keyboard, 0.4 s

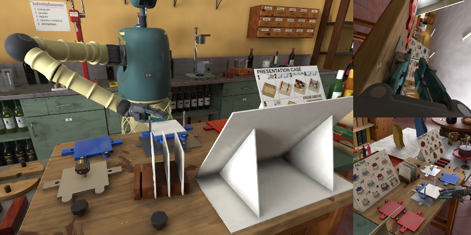R -65 326 827, 87 6 -48, 3 -100 -7, 24. Base. Camera 388, 0 36 93, 100 0 0

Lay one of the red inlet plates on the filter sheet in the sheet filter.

> a4 r1 w10 z4
